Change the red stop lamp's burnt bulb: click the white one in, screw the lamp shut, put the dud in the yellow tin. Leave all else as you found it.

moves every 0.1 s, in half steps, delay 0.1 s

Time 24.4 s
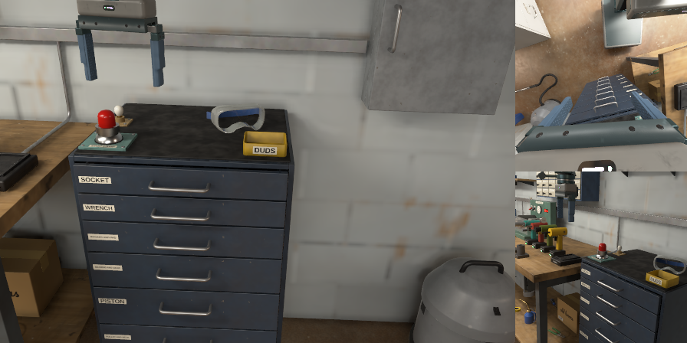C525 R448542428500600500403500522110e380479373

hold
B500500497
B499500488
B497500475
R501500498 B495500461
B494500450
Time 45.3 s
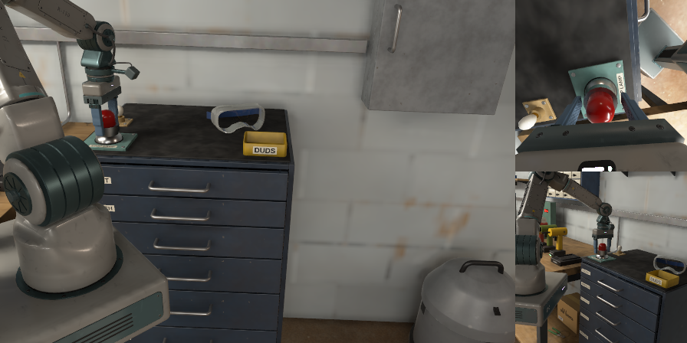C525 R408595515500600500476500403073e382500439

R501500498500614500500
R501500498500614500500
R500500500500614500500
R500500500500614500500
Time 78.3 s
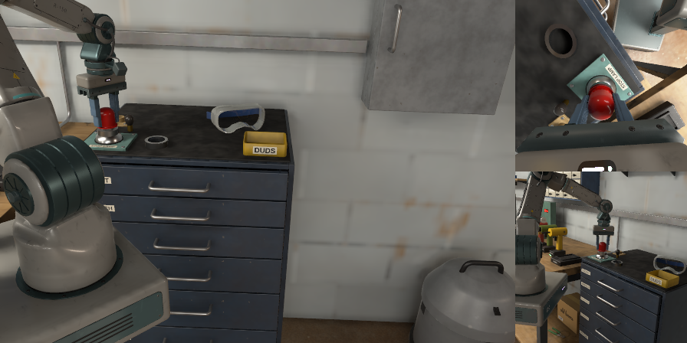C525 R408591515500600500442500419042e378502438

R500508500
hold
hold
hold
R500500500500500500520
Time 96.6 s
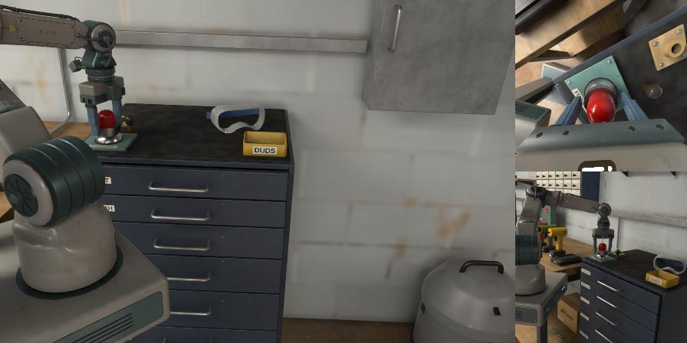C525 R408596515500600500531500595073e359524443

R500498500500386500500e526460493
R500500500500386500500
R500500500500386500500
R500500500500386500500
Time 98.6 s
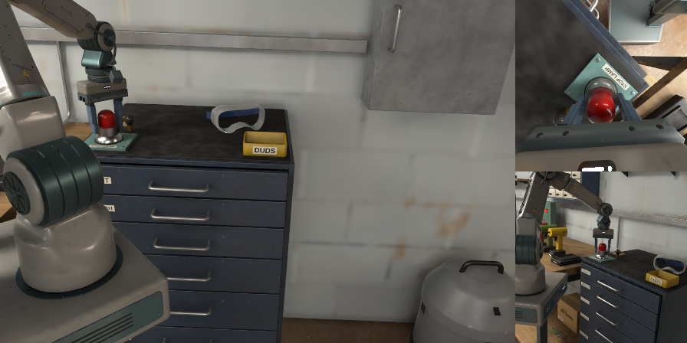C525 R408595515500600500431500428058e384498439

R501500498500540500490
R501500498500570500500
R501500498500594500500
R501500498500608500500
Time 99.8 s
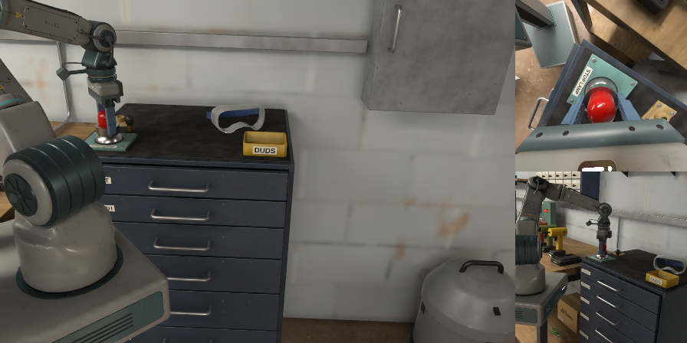C525 R408595515500600500452500588058e364516441

R500500500500614500500
R500500500500614500500
R500500500500614500500
R500500500500614500500
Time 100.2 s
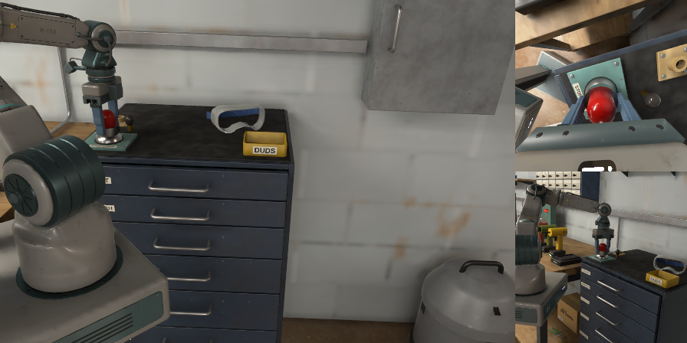C525 R408595515500600500531500595058e359525443

R499500502500614500500e480546512
R499500502500604500500
R499500502500586500500
R499500502500558500500
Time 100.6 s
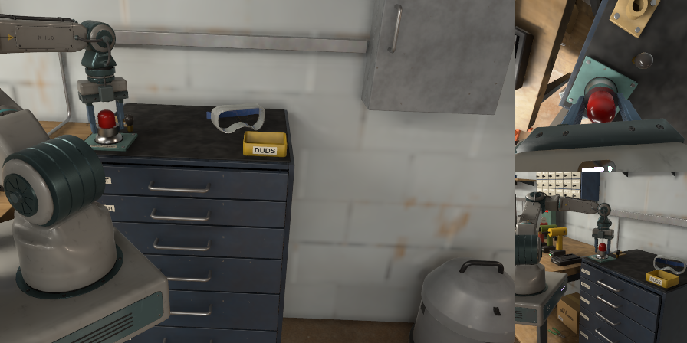C525 R408596515500600500590500544058e354534445

R500500503500530500500
hold
hold
hold
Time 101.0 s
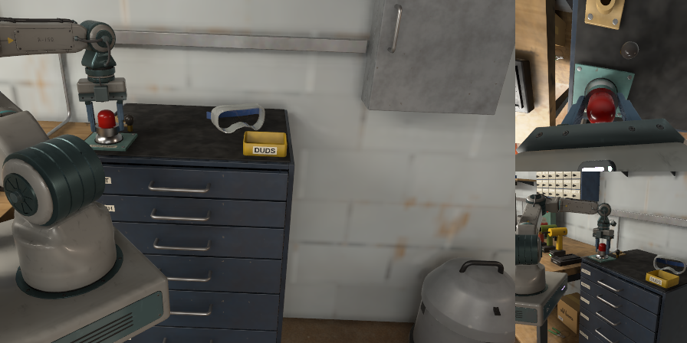C525 R408596515500600500597500523058e354536445

hold
R503500497
hold
hold
R503500497500506500517
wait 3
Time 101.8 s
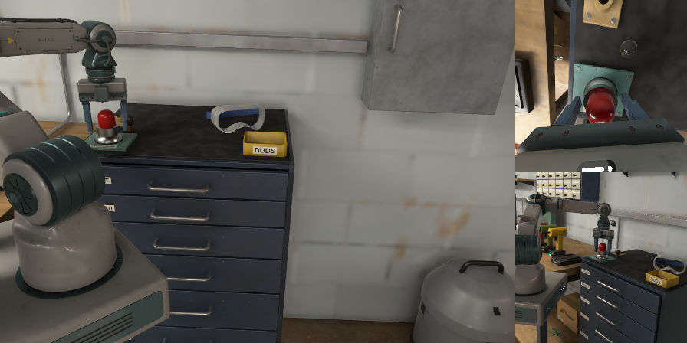C525 R408596515500600500598500521075e354536445

R500490500
R501472498
R500448500e506480492
R500424503e512472494
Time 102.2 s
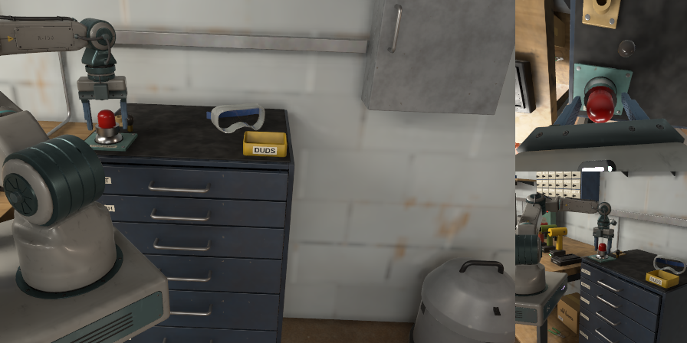C525 R408593515500600500598500520075e354534445

R505424517500494500492e522470508
R516442541500482500500e536474529
R522472562500472500492e546486548
R526496573499468502500e550498559
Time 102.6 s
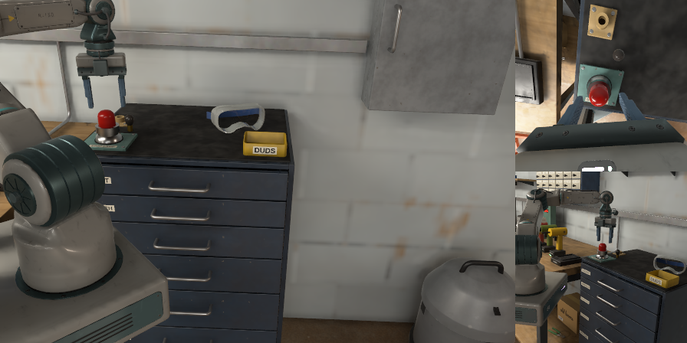C525 R410579518501600500597499525067e359529447

R525510571500468500493
R523516567502470501500
R517522552502478501500
R513524531502486501500
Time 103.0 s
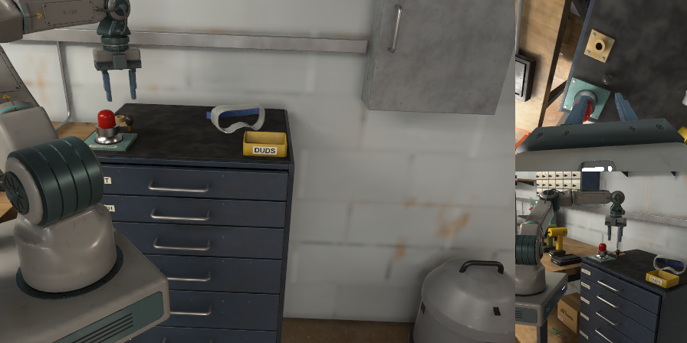C525 R414580533500600500589500546052e368529458

R507522513
R500514503
R500508500
hold
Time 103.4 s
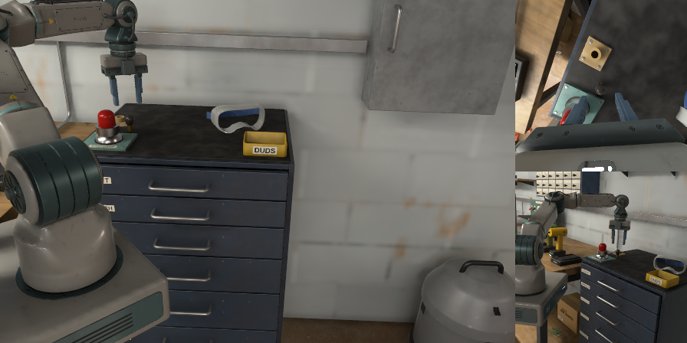C525 R416584537500600500586500552052e371531462

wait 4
R500498500
hold
hold
R500500500
hold
R500504500500500500497
R501522498
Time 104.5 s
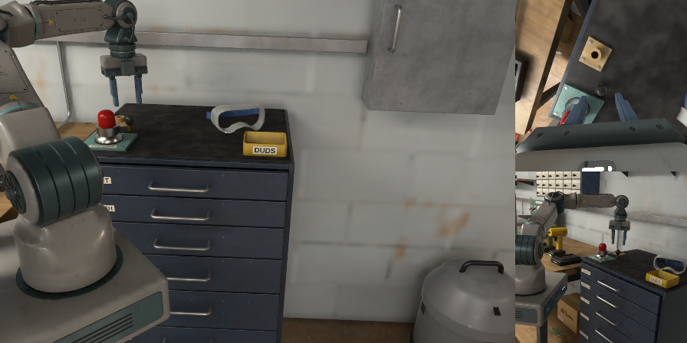C525 R416585538500600500586500552052e371532462

R501544498500500500494
R501556498
R501556498
R500544500
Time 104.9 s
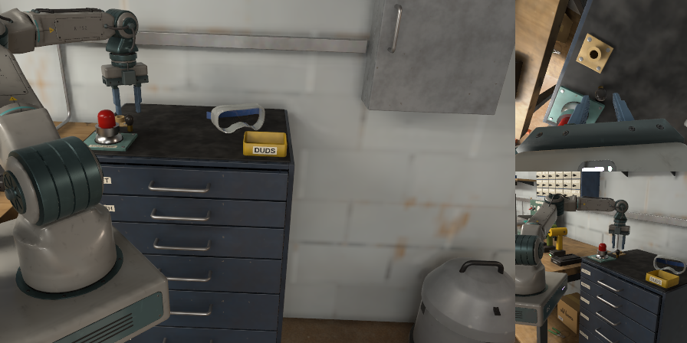C525 R416592537500600500586500552043e369535463

R498530499
R500514500
hold
hold
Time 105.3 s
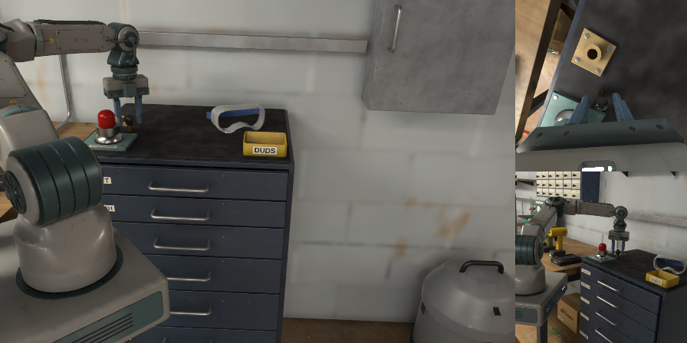C525 R416599537500600500586500552043e368538463

R500500500500500500476
hold
hold
hold
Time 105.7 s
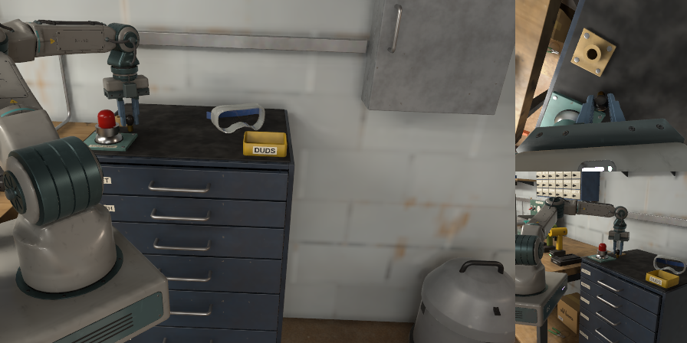C525 R416599538500600500586500552024e368538463

hold
R501498498500500500493
R501498498500500500504
hold
R500500500
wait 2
R500476500
R500448500
R501418498
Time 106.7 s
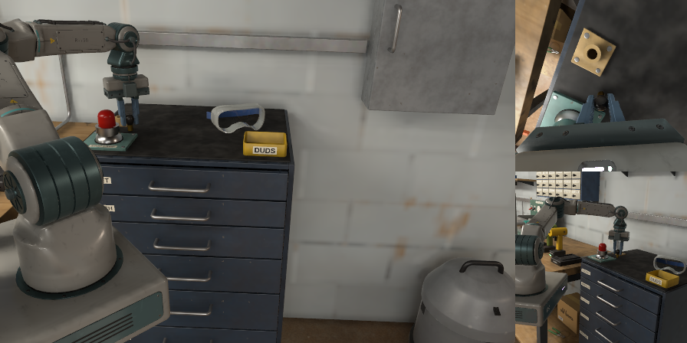C525 R416598538500600500586500552024e369537463

R505404497
R533410491
R565432480
R591464473e536478513
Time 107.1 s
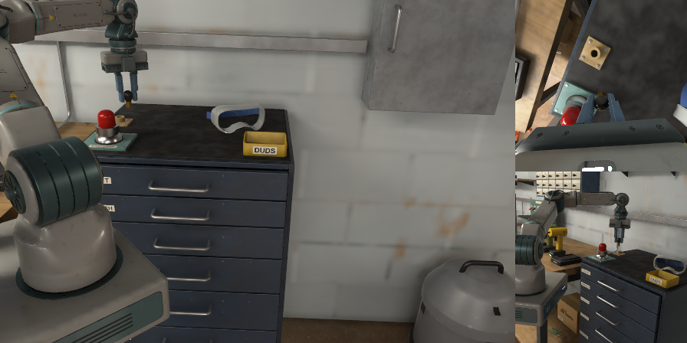C525 R418580537500600500586500552024e373529462

R605488469
R608500468
R610500468
R610500465
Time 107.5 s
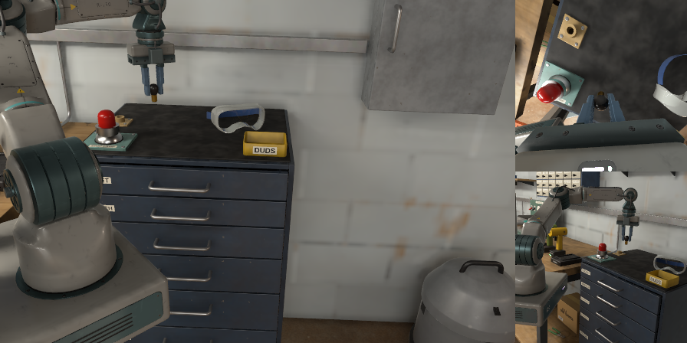C525 R439575531499600500586500552024e381524465

R609500467
R609500467
R610500468
R610500468
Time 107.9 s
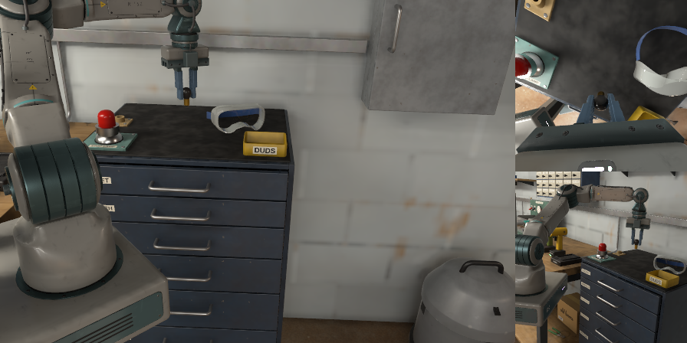C525 R461575524499600500586500552024e392522470

R609500467
R609500467
R609500467
R609500467e582508520
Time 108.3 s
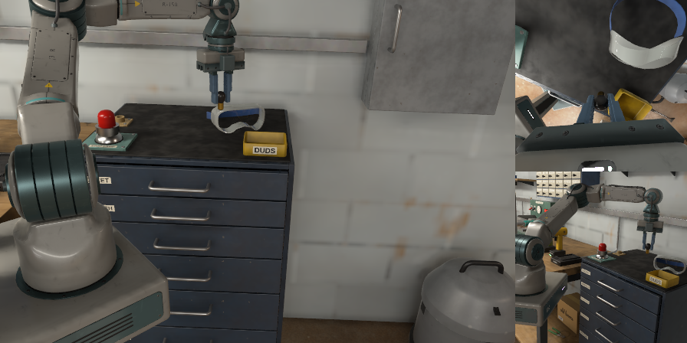C525 R484575518499600500586500552024e407520475

R608500468
R595512471
R577526477
R545536485
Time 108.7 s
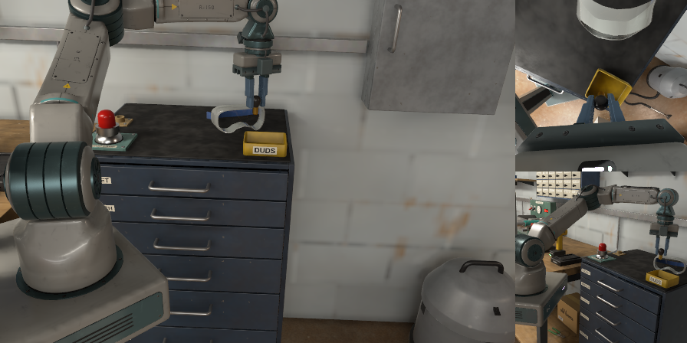C525 R506576511499600500586501552024e424522478

R518536494
R504524498
R500512500
R500506500
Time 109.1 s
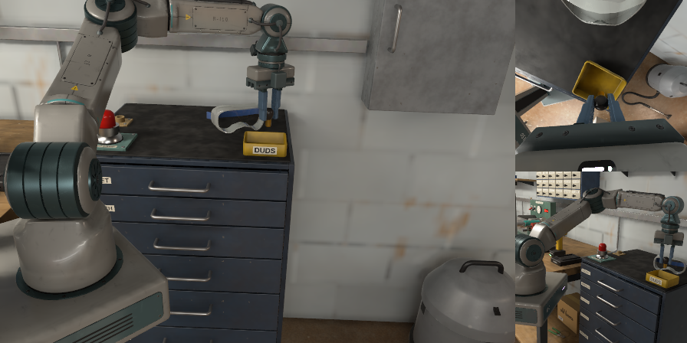C525 R512583509500600500586500552024e429525480

hold
hold
hold
R494514501
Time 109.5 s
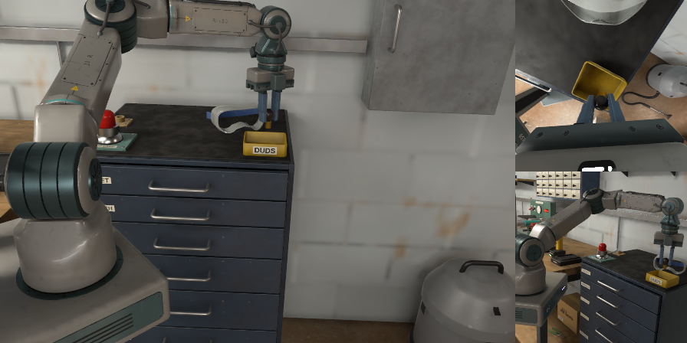C525 R512584509500600500586500552024e429525480

R488530503
R488546503
R492552501
R498546499
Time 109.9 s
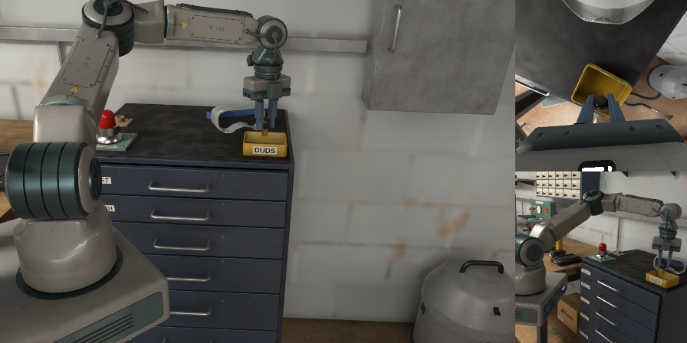C525 R510590510500600500586500552024e427527481

R500534500
R500524500
R500516500
R500508500
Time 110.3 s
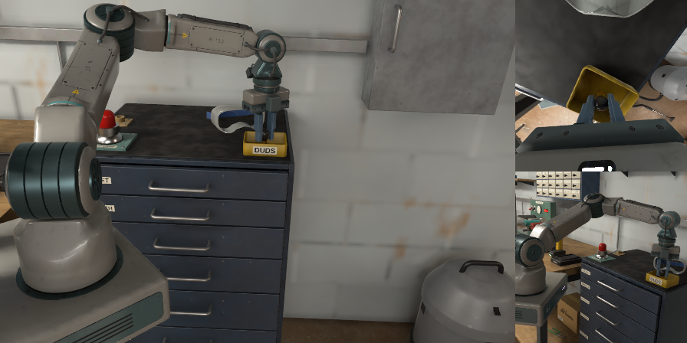C525 R510597510500600500586500552024e426530483

hold
hold
hold
R500500500500500500519
hold
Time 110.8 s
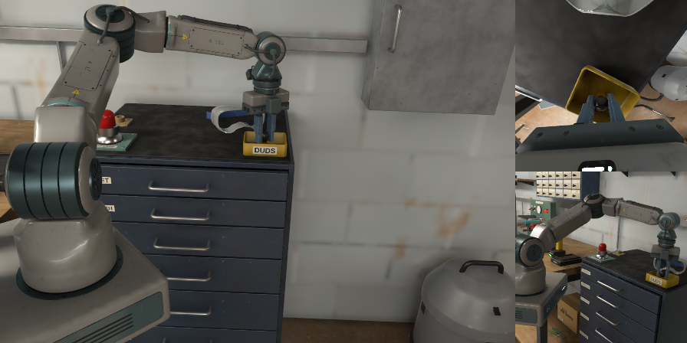C525 R510598510500600500586500552024e426531483

hold
hold
R501490498
R501472498
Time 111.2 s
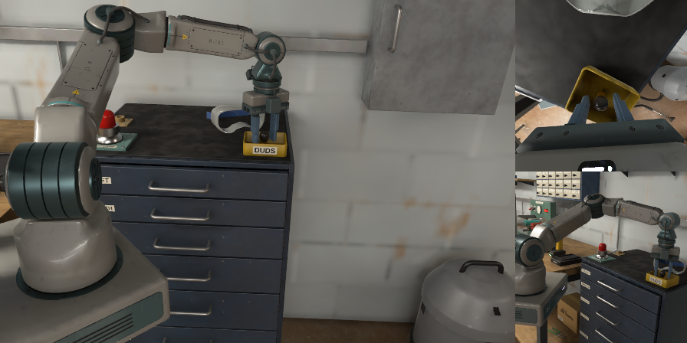C525 R510598510500600500586500552043e426531483

R500448500500500500519
R498426499
R500412500500498500540
R501410498
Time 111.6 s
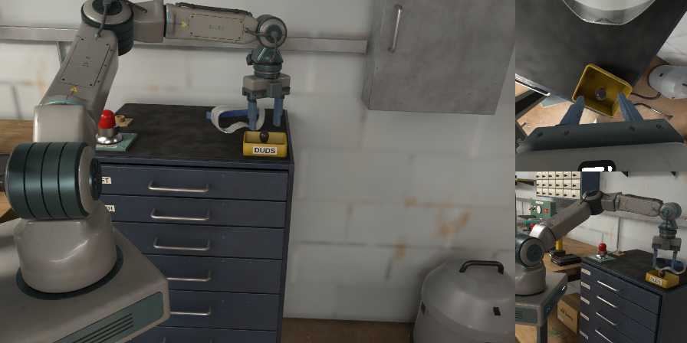C525 R510586510500600500586500552077e427527481

R500418500500500500516
R500432500
R500450500500500500506
R501466498
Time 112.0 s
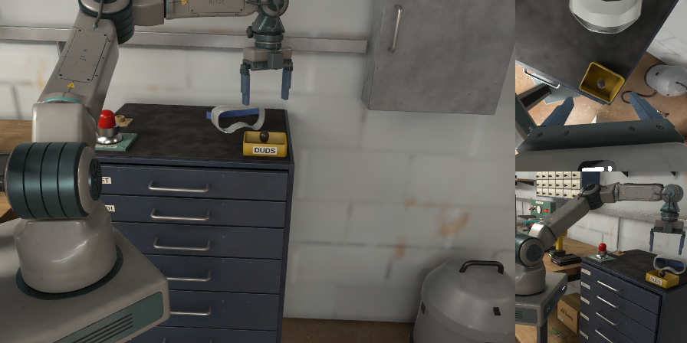C525 R510570510500600500585500552110e428520477

R500482500
hold
hold
hold
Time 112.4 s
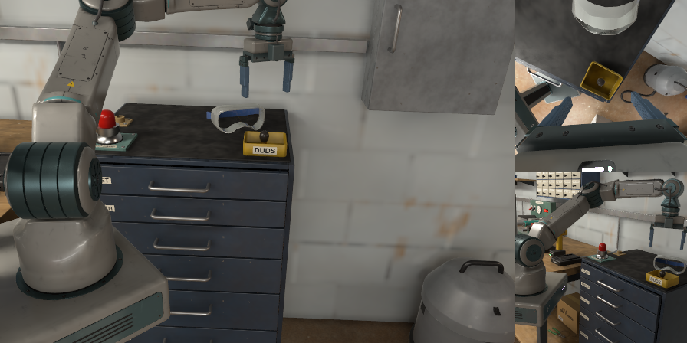C525 R510567510500600500585500552110e429519476

hold
hold
hold
hold
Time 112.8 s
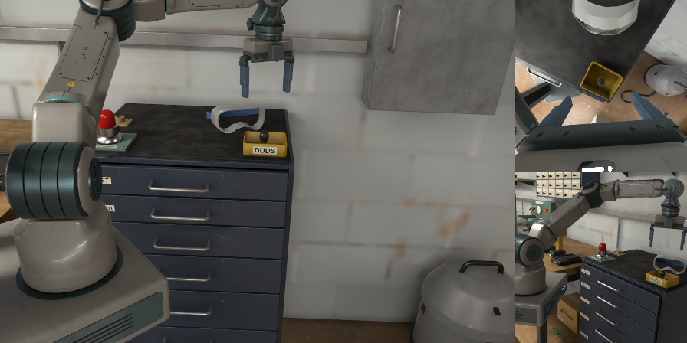C525 R510567510500600500585500552110e429519476

hold
hold
hold
hold
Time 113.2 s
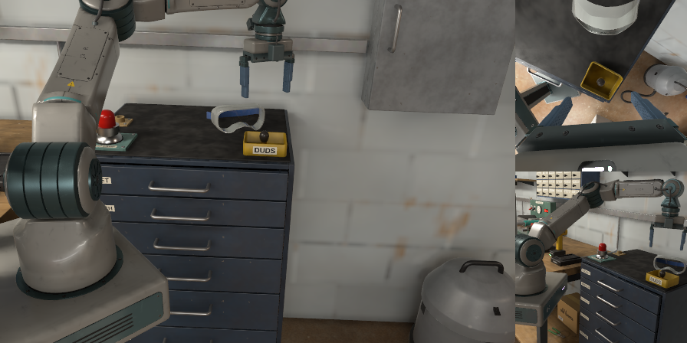C525 R510567510500600500585500552110e429519476

done
